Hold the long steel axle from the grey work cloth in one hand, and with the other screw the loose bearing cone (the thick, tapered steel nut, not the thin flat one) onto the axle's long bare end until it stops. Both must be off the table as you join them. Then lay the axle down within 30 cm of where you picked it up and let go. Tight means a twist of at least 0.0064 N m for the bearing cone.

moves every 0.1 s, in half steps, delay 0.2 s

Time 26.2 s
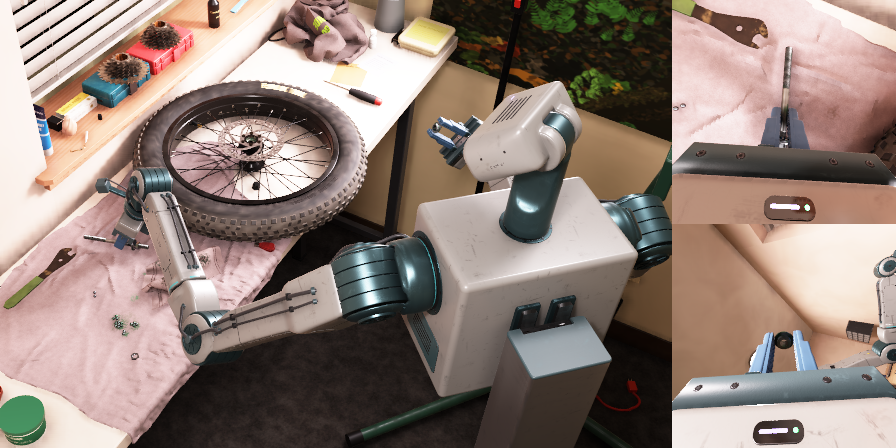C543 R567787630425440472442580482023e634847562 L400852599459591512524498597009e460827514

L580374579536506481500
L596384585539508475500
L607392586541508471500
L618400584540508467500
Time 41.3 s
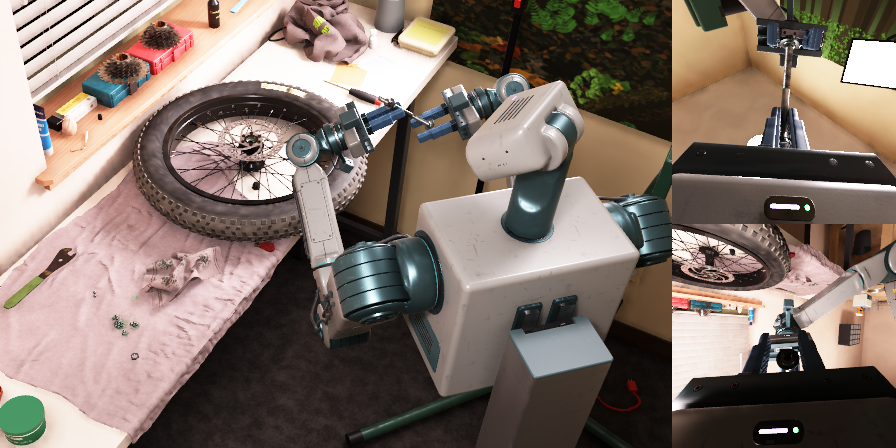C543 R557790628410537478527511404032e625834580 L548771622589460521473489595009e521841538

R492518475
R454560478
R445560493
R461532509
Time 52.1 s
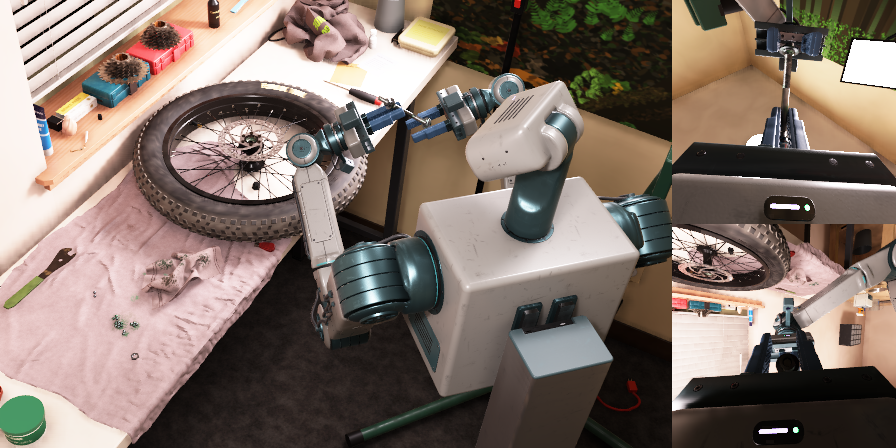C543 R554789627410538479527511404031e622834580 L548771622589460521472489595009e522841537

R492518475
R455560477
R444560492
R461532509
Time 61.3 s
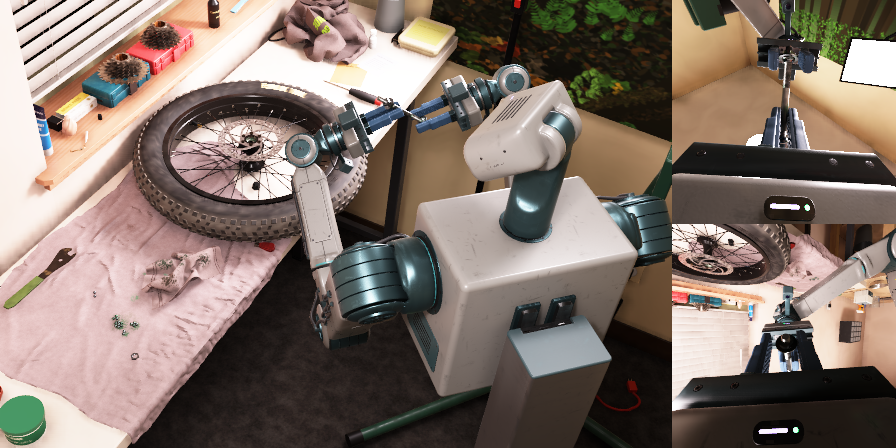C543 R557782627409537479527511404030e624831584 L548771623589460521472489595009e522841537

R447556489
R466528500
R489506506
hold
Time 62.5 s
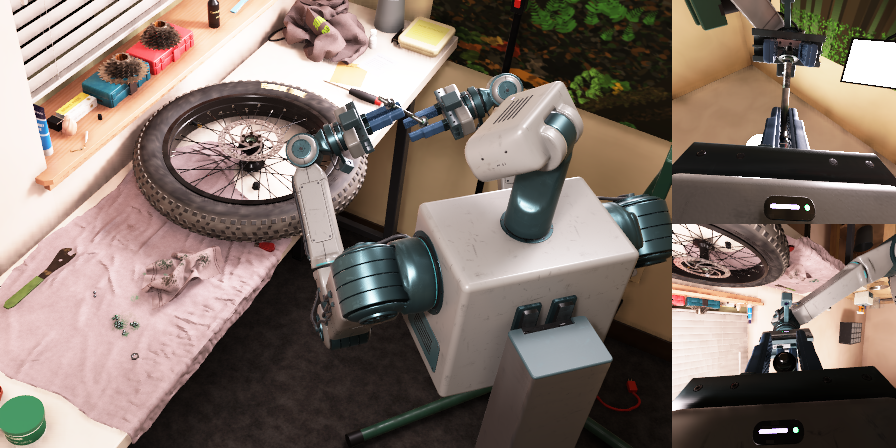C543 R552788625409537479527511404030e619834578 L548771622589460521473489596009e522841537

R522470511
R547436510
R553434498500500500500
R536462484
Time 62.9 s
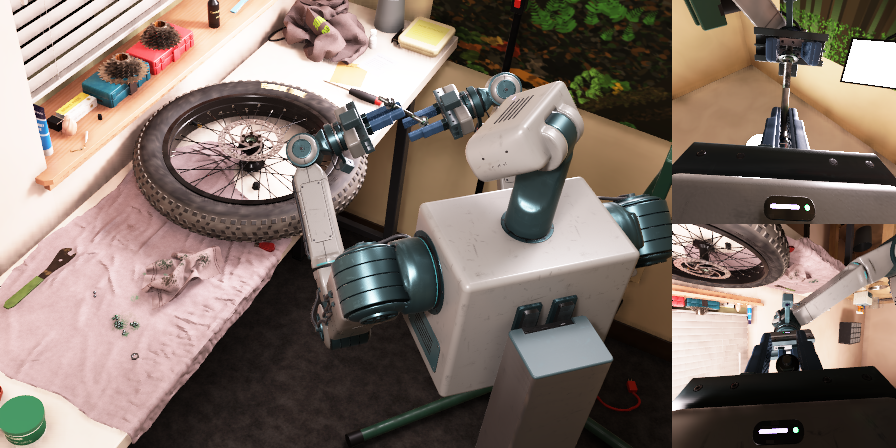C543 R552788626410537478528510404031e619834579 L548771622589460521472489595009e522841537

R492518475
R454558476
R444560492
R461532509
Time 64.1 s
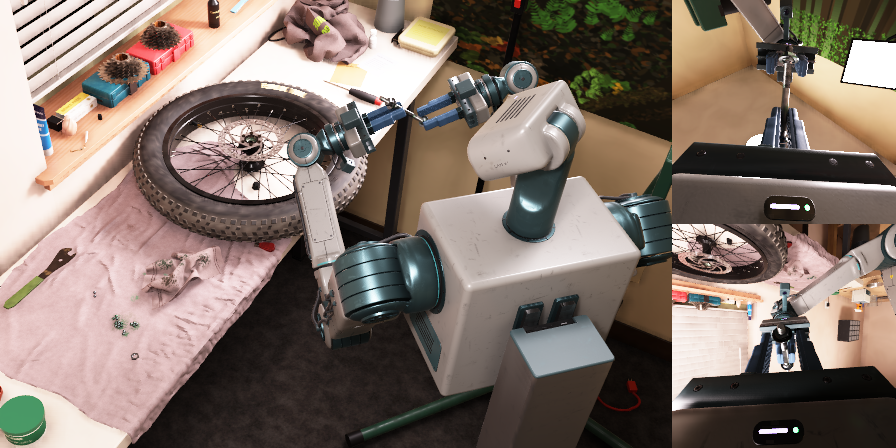C543 R559781626410537478528510404030e624831584 L549771622589460521473489596009e522841537

R508478519
R550434516
R558434501
R540460483
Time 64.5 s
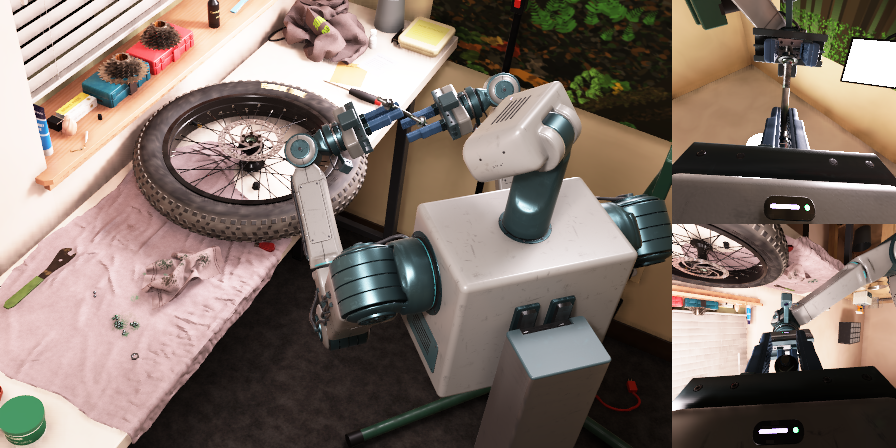C543 R551788626410537478528510405031e619834579 L547771622589460521473489596009e522841538

R492516475
R450558477
R442560493
R461532509
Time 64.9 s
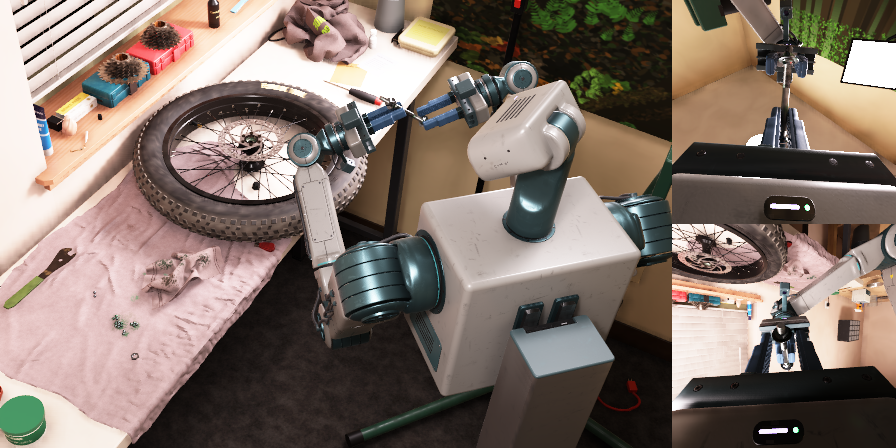C543 R558781626410537478528510404031e624831584 L549771622589460521473489596009e522841537

R510478518
R550436516
R558434501
R539462484
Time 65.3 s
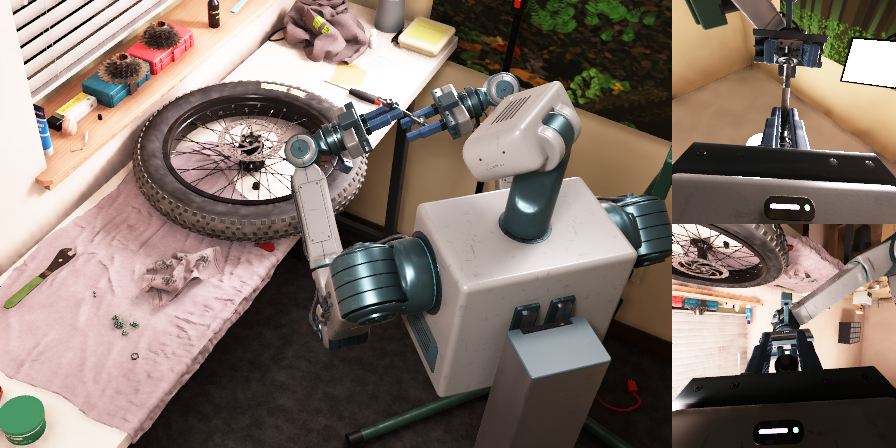C543 R551787626410537478528510405031e619834579 L547771622589460521473489596009e522841538

R491516474
R450558477
R441560491
R461532509
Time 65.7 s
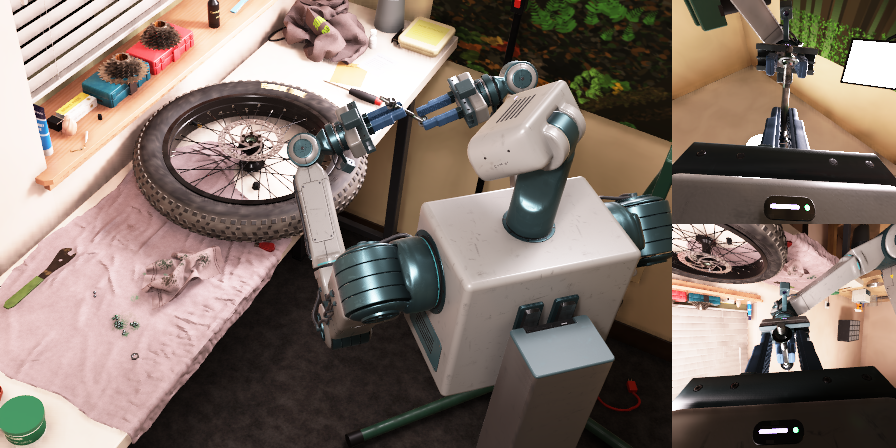C543 R558781625410537478528510404031e624831584 L549771622589460521473489596009e522841537

R510478518
R551434518
R558434501
R539462484
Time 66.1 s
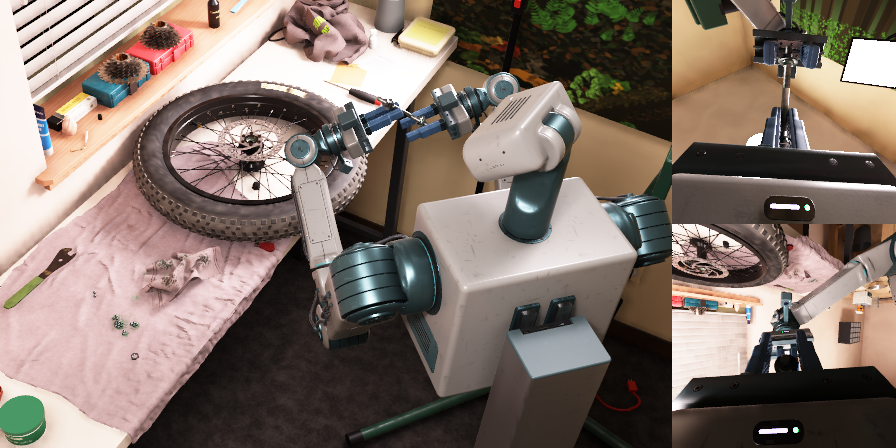C543 R551787626410537478528510405030e618833579 L547771622589460521473489596009e522841538

R491518474
R450558477
R441560491
R461532509
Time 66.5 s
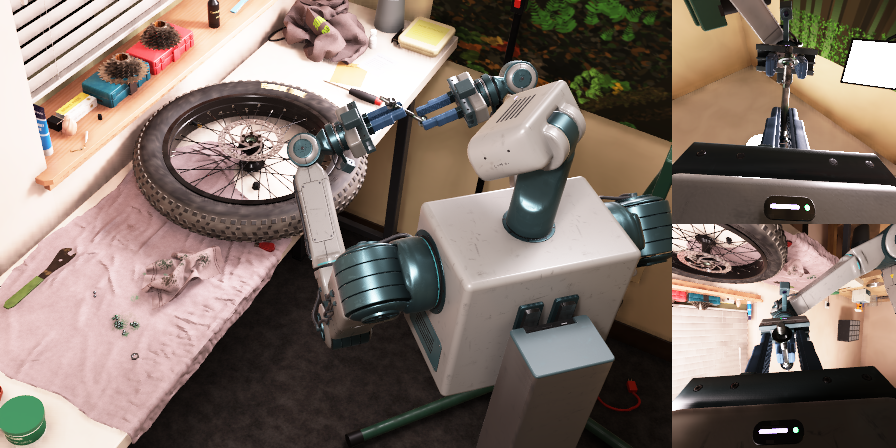C543 R558781625410537478528510404031e624831584 L549771622589460521473489596009e522841537

R508478519
R548436517
R552438506
R533464493
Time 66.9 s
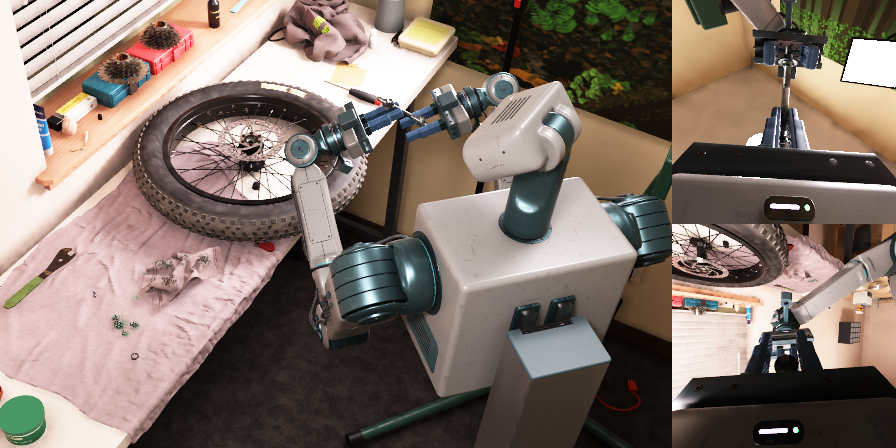C543 R551787626410537478528510404030e618833579 L547771622589460521473489596009e522841538

R511488488
hold
hold
hold
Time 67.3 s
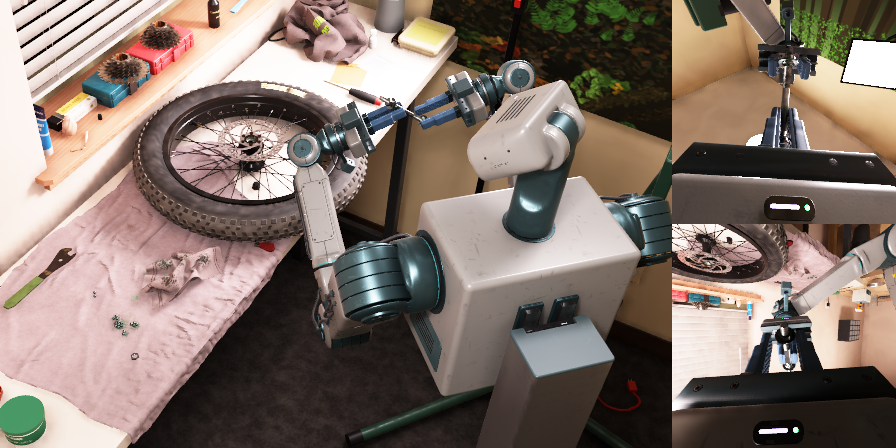C543 R558780626410537478528510404030e623831584 L549771622589460521473489596009e522841537

hold
hold
hold
hold
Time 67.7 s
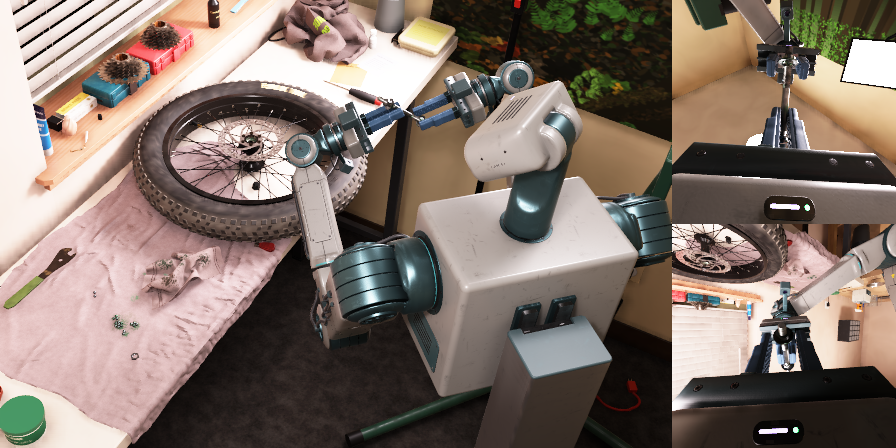C543 R557780626410537478528510404030e623831584 L548771622589460521473489596009e522841537

R505492491
R504494486501500502500
R482524484
R452558485
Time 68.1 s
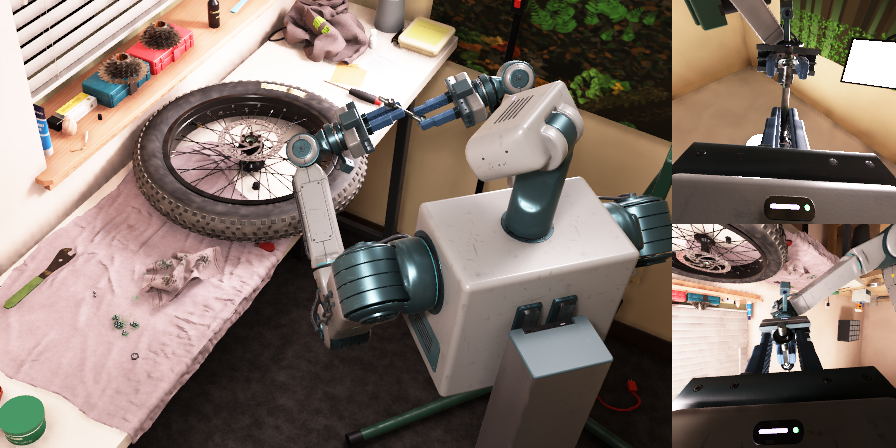C543 R557780626410537478528510404030e623831584 L548771622589460521473489596009e522841537

R448560496500500500500
R464532509
R507476518
R547434516
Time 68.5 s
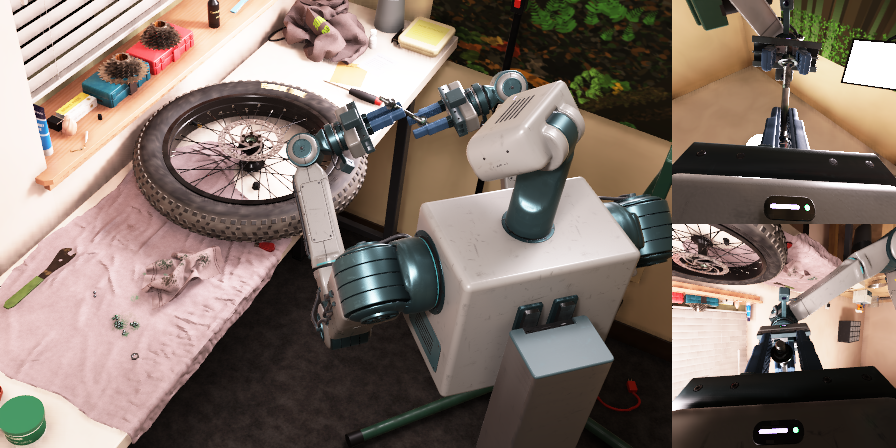C543 R553786624409536478528511404030e619834579 L548771622589460521473490596009e522841538

R555434501
R539462484
R492518475
R453558477
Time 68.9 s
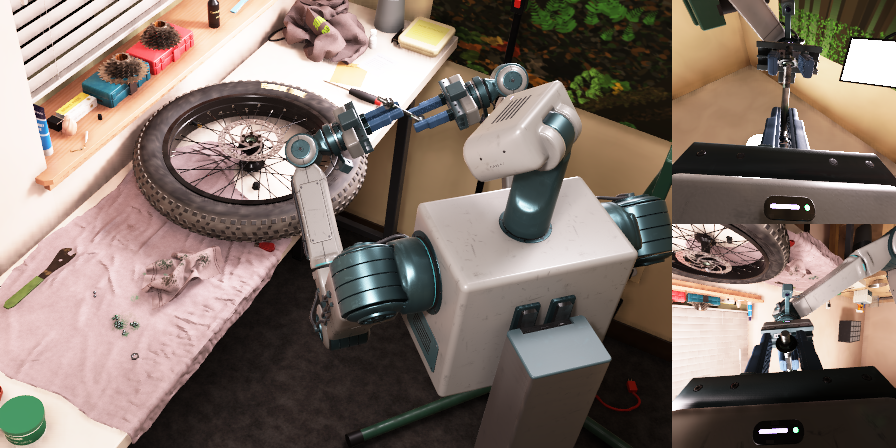C543 R555781627410537478527511404030e622831584 L548771622589460522472489595009e522841537

R442560493
R461532509
R507478518
R550436516
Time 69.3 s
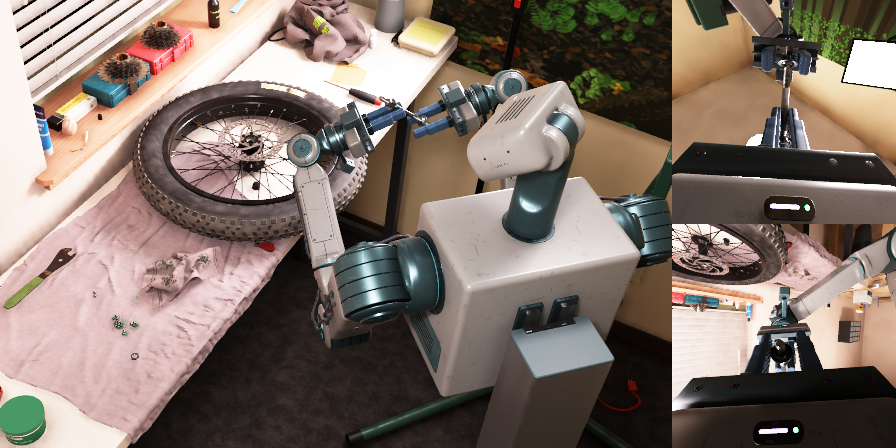C543 R553786624409536478527511404030e619834579 L548771622589460521473489596009e522841538

R558434501
R540460483
R492516475
R450558477
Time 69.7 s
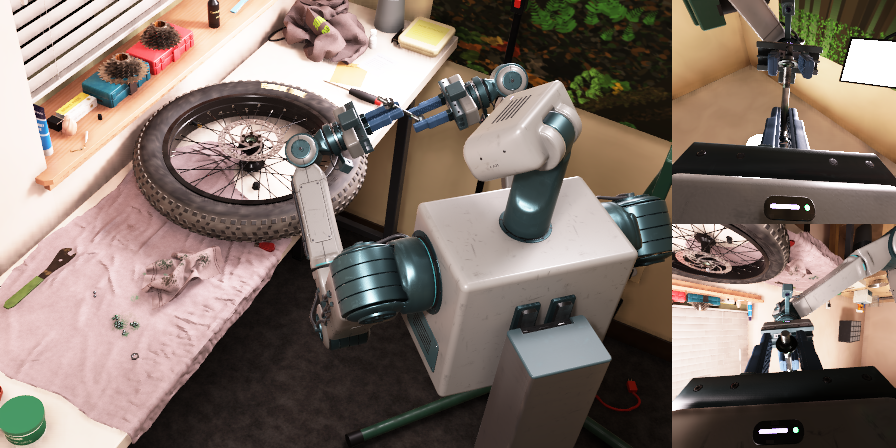C543 R555781627410537478527511404030e622831584 L548771623589460522472489595009e522841537

R441560494
R461532509
R508476516
R550436516
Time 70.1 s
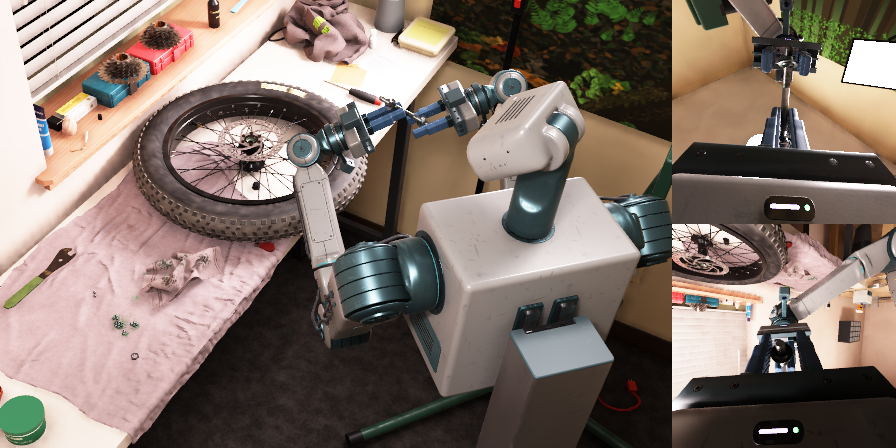C543 R552786624409536478527511404030e618834579 L548771622589460521473489596009e522841538

R560434500
R539462484
R492516475
R450558477
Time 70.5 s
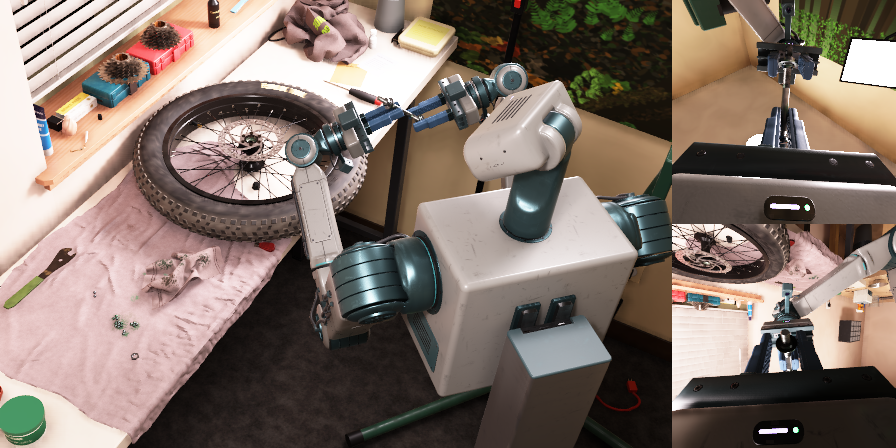C543 R555781627410537478527511404030e622831584 L548771623589460521472489595009e522841537

R442560493
R461532509
R508478516
R550436516
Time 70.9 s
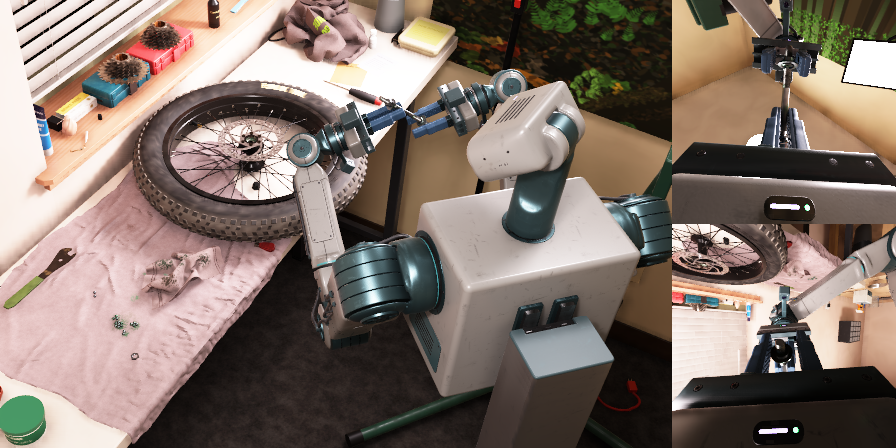C543 R552786624409536478527511404030e618834579 L548771622589460521473489596009e522841538

R558434501
R539460484
R490516475
R450558477
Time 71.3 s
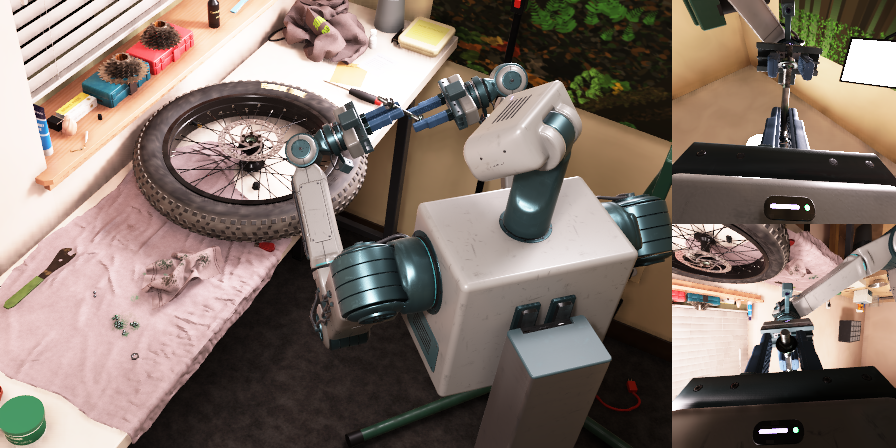C543 R555781627410537478527511404030e621831584 L548771623589460521472489595009e522841537

R442560493
R461532509
R510476518
R550436516
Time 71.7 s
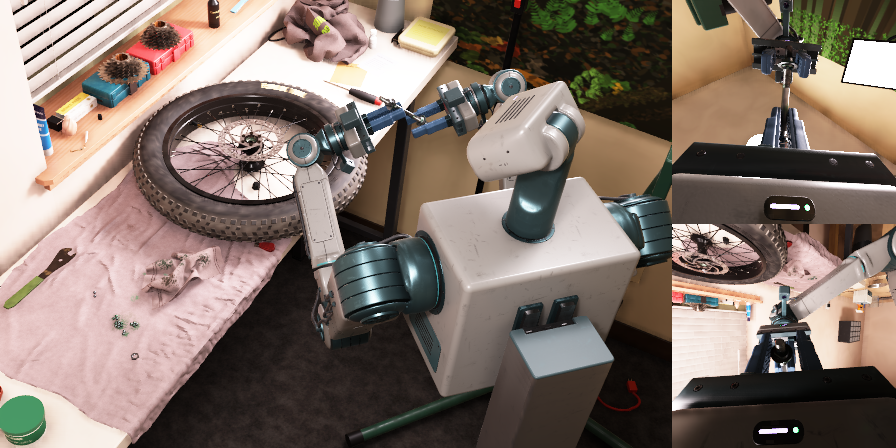C543 R552786624410536478527511404030e618834579 L548771622589460521473489596009e522841538

R560434500
R540462483 L506496495
R492516475
R451558475
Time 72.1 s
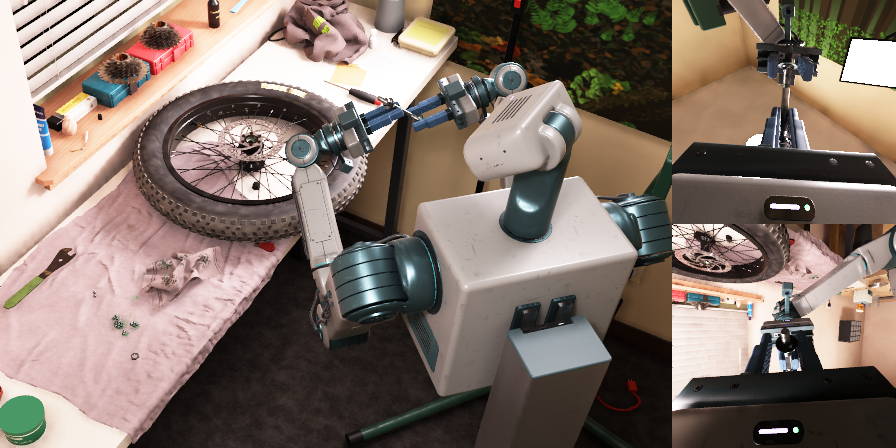C543 R555781626410537478527511404030e621831584 L548771623589460521472489595009e522841537

R447554489
R466530500
R489506506
hold
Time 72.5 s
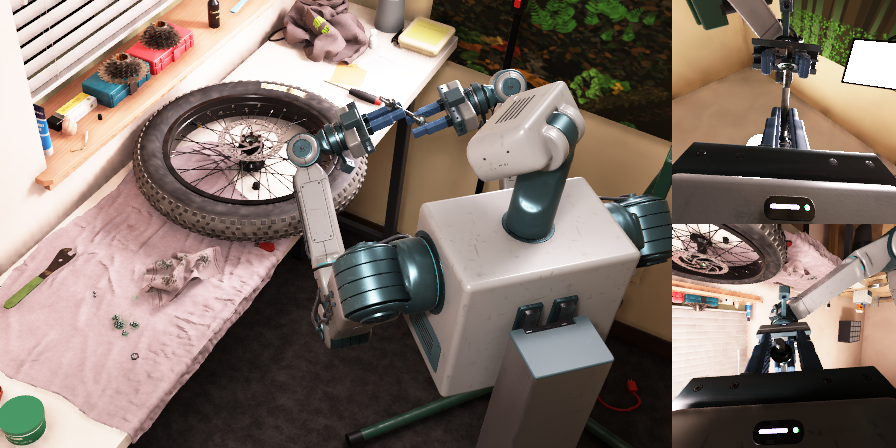C543 R552785624409536478527511404030e618834579 L548771622589460520473490596009e522841538

R506496501
hold
hold
hold
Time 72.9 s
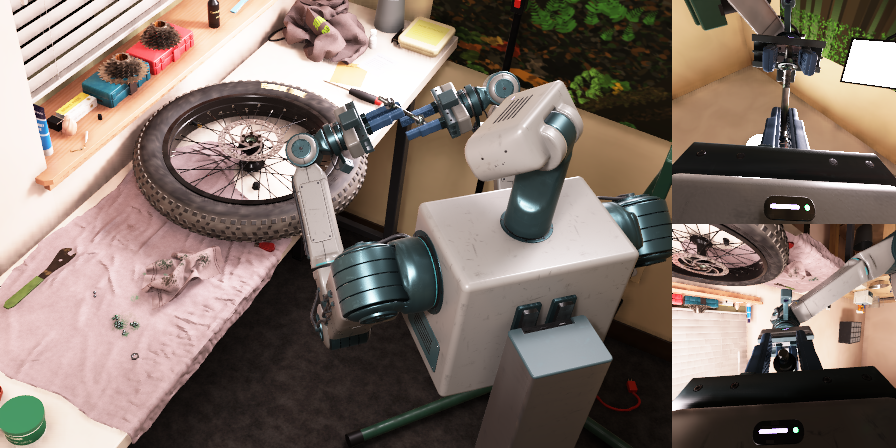C543 R551786625410537478527511404030e617834579 L548771622589460521473489596009e522841537

hold
hold
R497502503
R495500507
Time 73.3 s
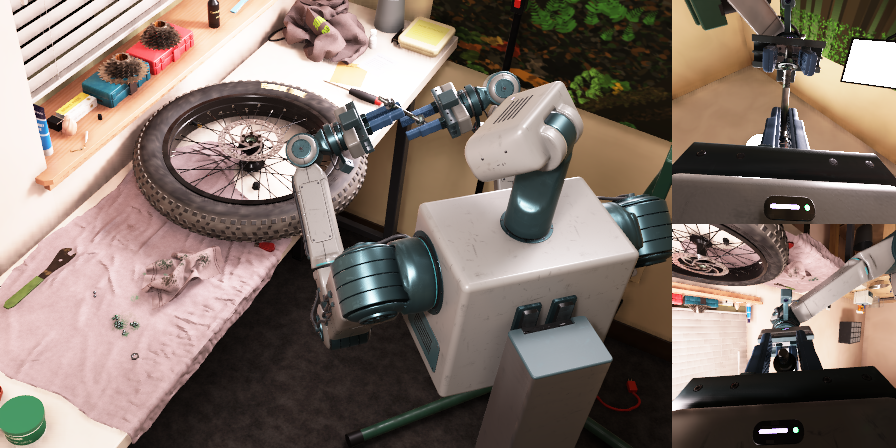C543 R550786625410537478527511404030e617833579 L548771622589460521473489596009e522841537

R519470510500502500500
R546436509
R554434497
R539462484
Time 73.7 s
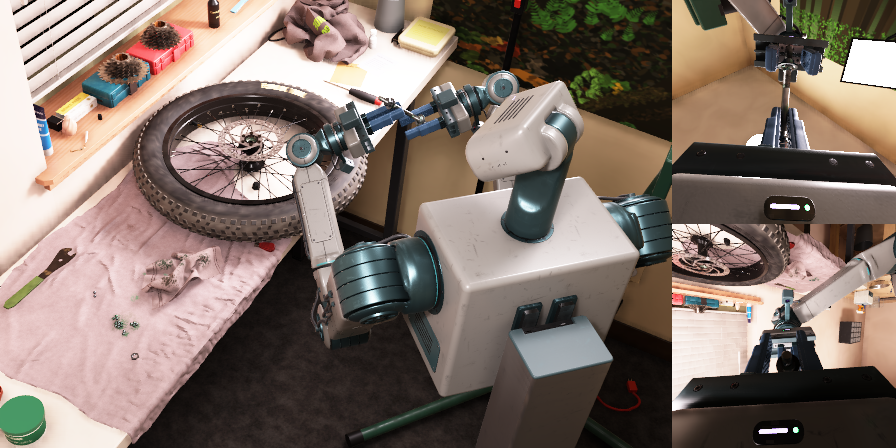C543 R550786626410537478527511404031e617833579 L548771622589460521472489595009e522841537

R494516477
R454558478
R442560493
R459532507
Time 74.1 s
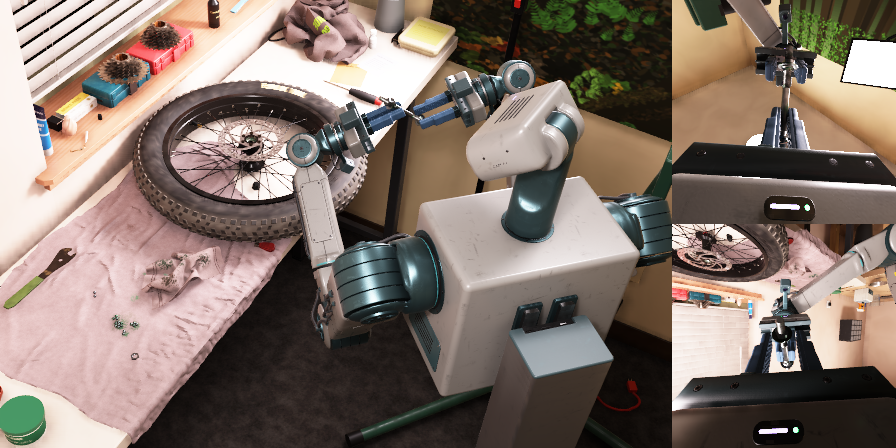C543 R557780625409537479527511404030e622831583 L548771622589460521473489596009e522841537

R507478518
R548434515
R560434500500500500500
R541460484
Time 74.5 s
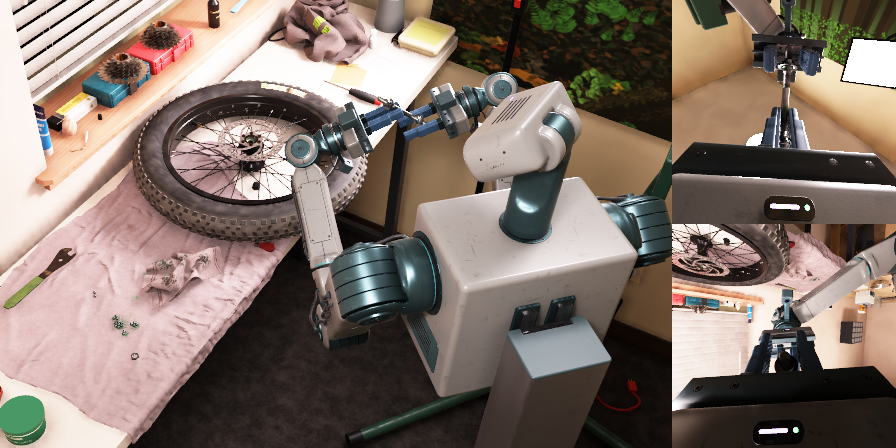C543 R549786625409537479527511404031e616833579 L547771622589460521473489596009e522841538

R492516475
R450558477
R441560491
R461532509
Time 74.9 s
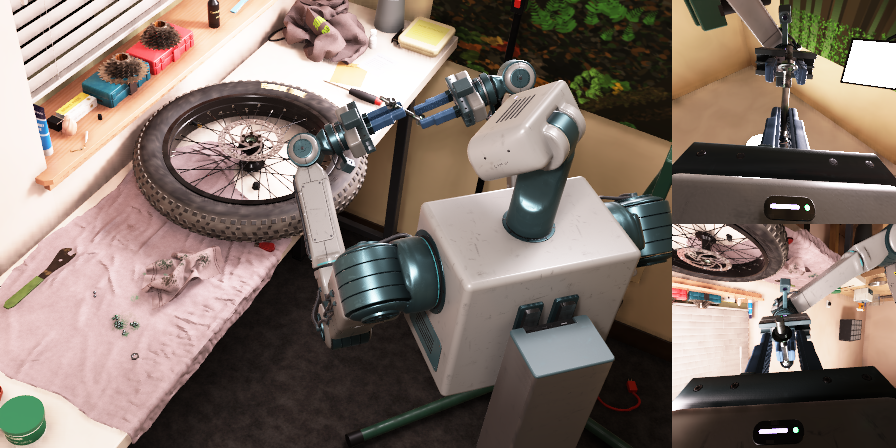C543 R557780625409537479527511404030e622831584 L549771622589460521473489596009e522841537

R510478518
R550436516
R558434501
R539462484
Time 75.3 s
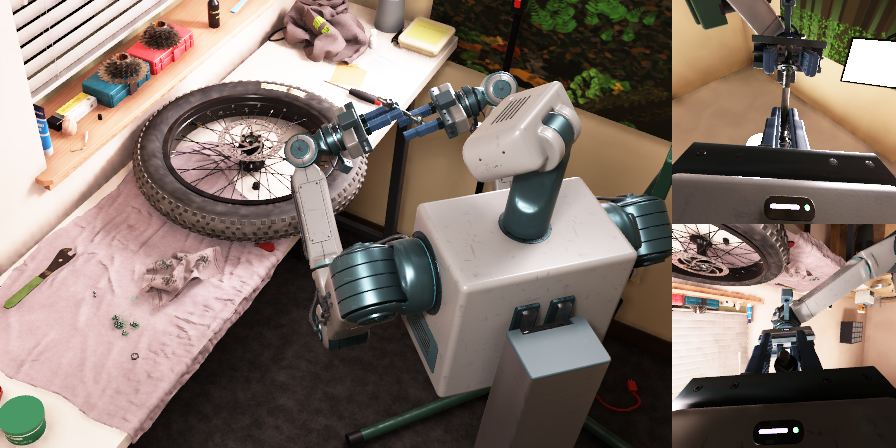C543 R549786625409537479527510404030e616833579 L547771622589460521473489596009e522841538

R492516475
R450558477
R442560493
R461532509
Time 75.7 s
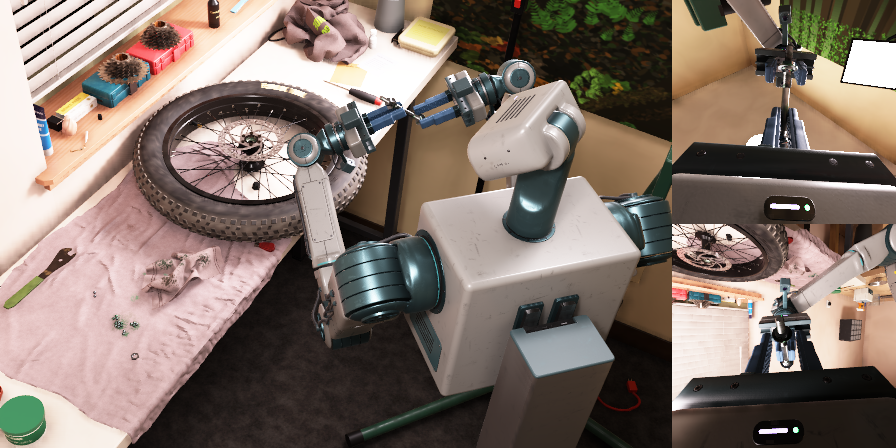C543 R556780625409537479527511404030e621831584 L549771622589460521473489596009e522841537

R510478518
R550434516
R557434500
R539462484
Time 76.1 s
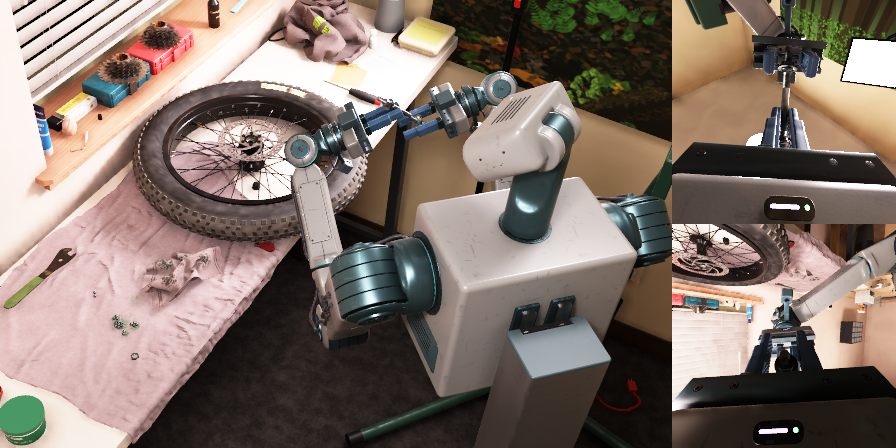C543 R549786625409537479527510404030e616833579 L547771622589460521473489596009e522841538

R491518474
R450558477
R442560493
R461532509
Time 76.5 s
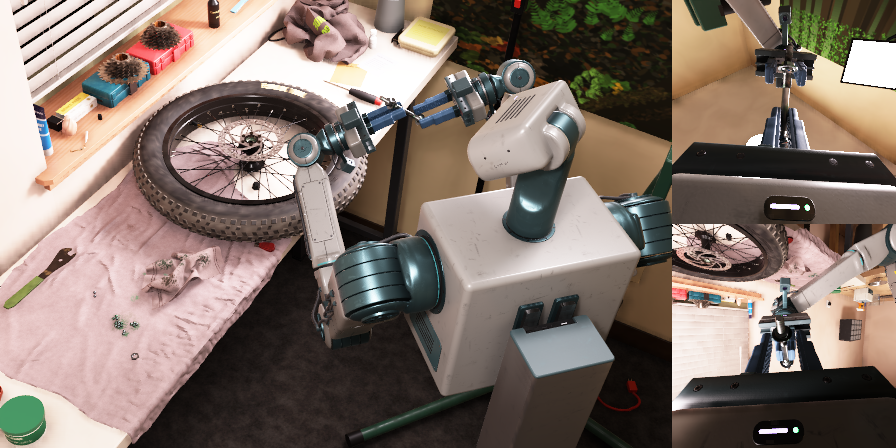C543 R556779625409537479527511404030e621831583 L549771622589460521473489596009e522841537

R508478519
R550434516
R558434501
R541462484
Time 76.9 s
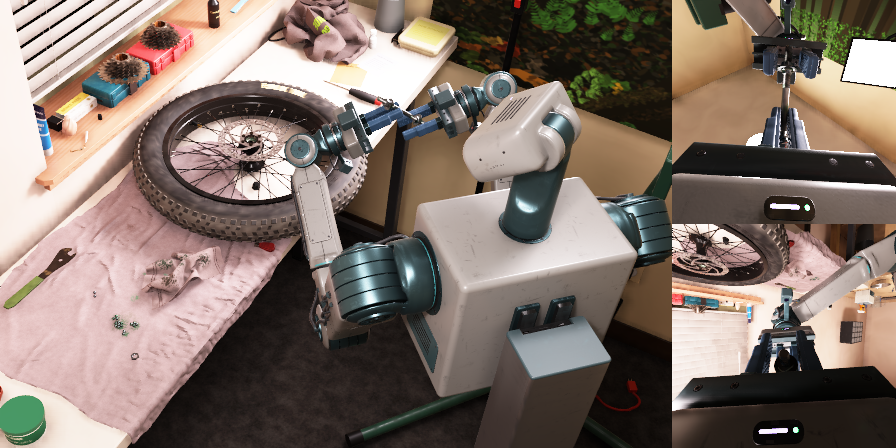C543 R549786625409537479527510404030e616833579 L547771622589460521473489596009e522841538

R492516475
R450558477
R440560493
R461532509
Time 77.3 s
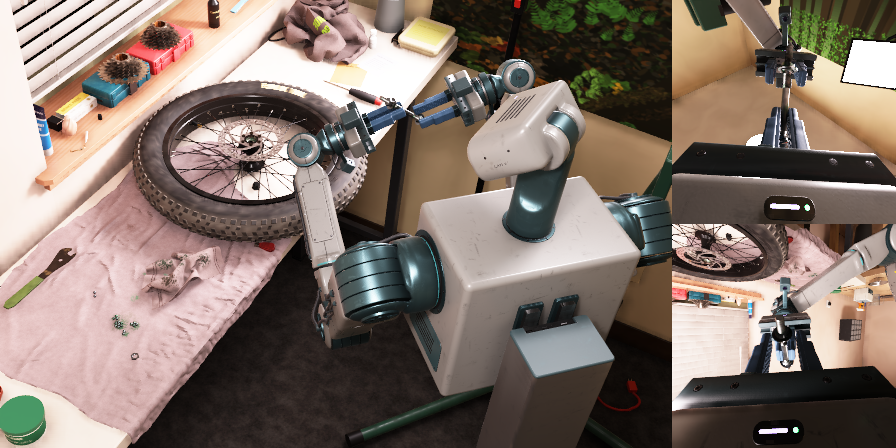C543 R556779625409537479527511404030e621831584 L549771622589460521473489596009e522841537

R510478518
R550436516
R553438505
R533464493
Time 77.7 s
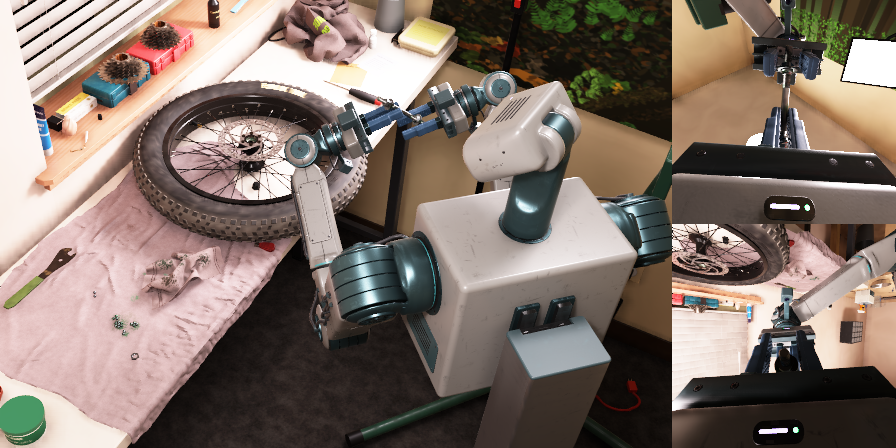C543 R549785625409537479527510404031e615833579 L547771622589460521473489596009e522841538

hold
hold
hold
hold
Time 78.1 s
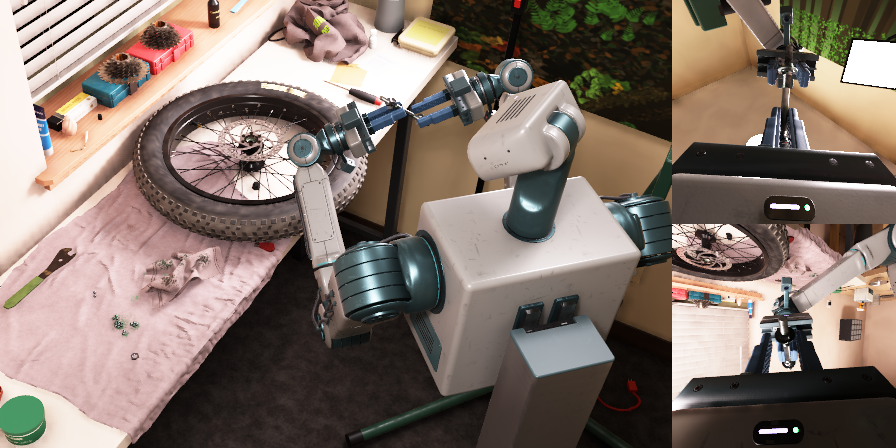C543 R556779626409537479527511404030e621830584 L549771622589460521473489596009e522841537

hold
R503498497
hold
hold
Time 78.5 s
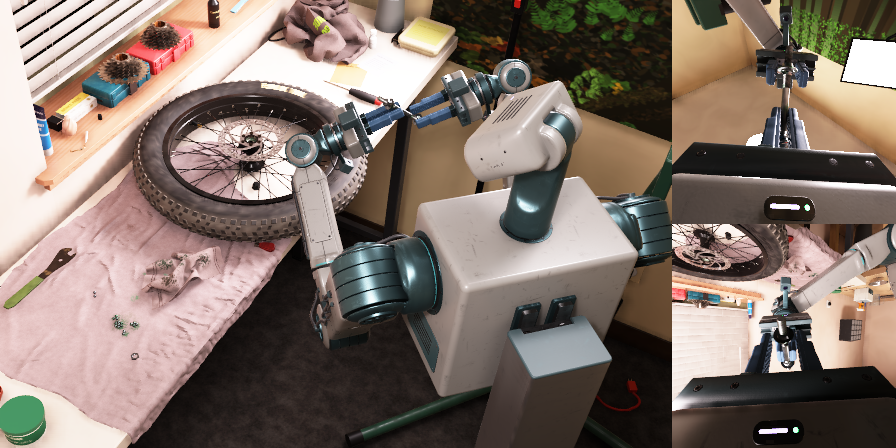C543 R555779625409537479527510404030e621830584 L548771622589460521473489596009e522841537

R505494491
R504496486
R482526484500498500500
R453558484
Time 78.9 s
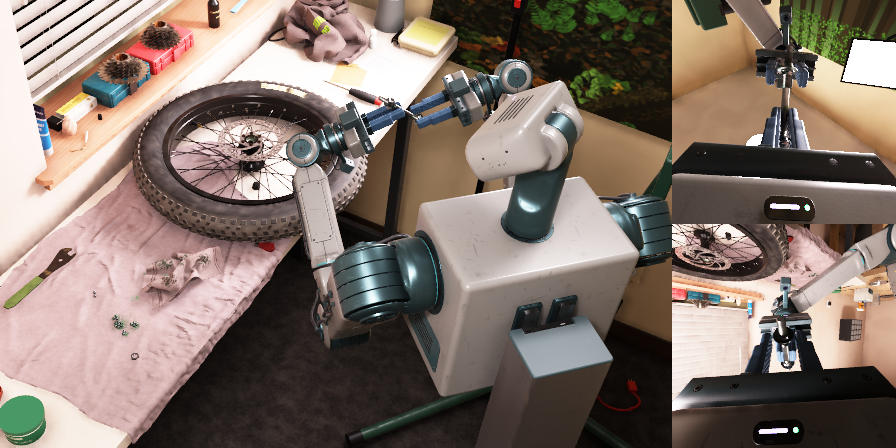C543 R555779625409537479527510404030e621830584 L548771622589460521473489596009e522841537

R448558496
R464532509
R507476518
R547436516
